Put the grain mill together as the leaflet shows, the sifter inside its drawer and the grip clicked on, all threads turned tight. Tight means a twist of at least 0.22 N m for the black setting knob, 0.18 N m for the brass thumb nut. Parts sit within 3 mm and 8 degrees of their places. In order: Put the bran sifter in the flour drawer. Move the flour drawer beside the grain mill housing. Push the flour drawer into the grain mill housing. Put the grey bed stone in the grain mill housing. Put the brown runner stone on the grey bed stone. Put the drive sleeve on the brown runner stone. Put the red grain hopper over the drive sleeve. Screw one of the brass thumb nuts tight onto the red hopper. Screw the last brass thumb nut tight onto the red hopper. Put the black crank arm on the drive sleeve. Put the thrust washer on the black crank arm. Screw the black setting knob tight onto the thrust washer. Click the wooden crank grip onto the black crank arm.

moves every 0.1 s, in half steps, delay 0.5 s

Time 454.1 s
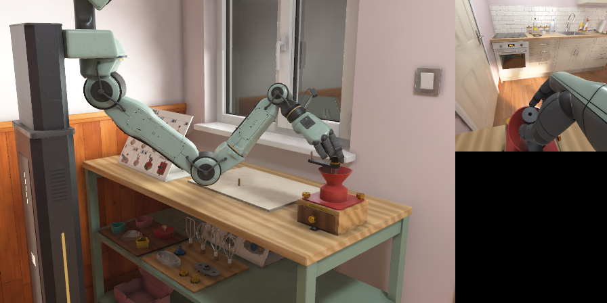C513 R583584605554583514524501403026t519525649i520588650m508553587r487549578e480600622

R501498494500466500500
R502498492500450500500
R502500492500438500500
R502500492502436500500
R502498492502440500500
R501498494500454498500
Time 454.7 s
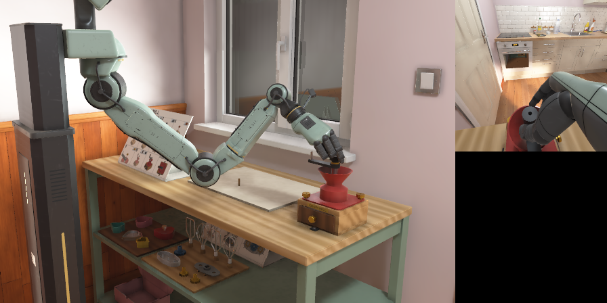C513 R583585605552583520534501406026t519525649i520588650m508553589r487548579e479601619

R501498496500472498500
R500500500502486500500
hold
R500500500
hold
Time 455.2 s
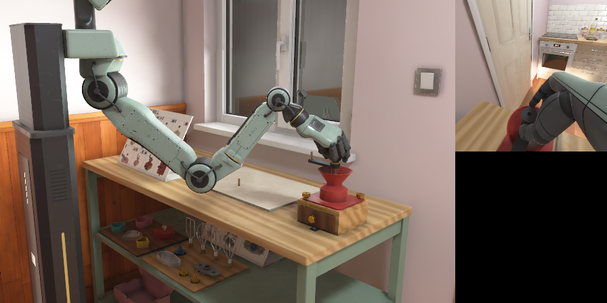C513 R583584604534583544578501437026t519525649i520588650m508553589r487548579e478600605

Rt500502500i500497500
Rt500505500i500494500
Rt500505500i500494500
R500502500t500505500i500493500
Rt500501500i501493500
Ri500497500
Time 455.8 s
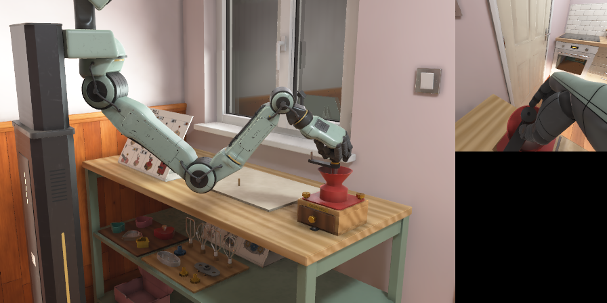C513 R583584604530583547584502445025t519525649i520587650m508553589r487548579e478599603

R500500500t501511498i502489497m500500499r500500499
Rt502522494i503479493m500500496r500500496
Rt503530490i505471489
Rt503529491i505472490m500500496r500500496
Rt503530491i505471490m500500496r500500497
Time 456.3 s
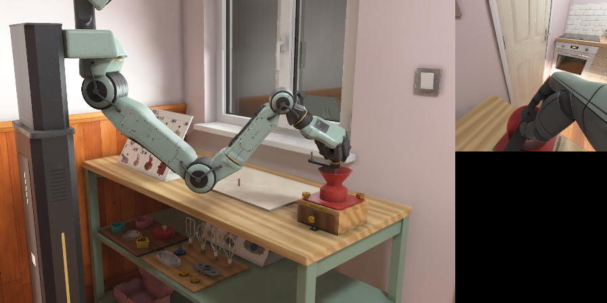C513 R583584604530583547583502445018t519529649i520580651m508553589r487548579e478600603

Rm500500496r500500497
R500500502500502500500m500500496r500501497
R497500503500520500500
R497500505500544500500t504529491i505471489m500500496r500501497
R496500507498560500500
R498500508498566500500t507529491m500501497r500501497
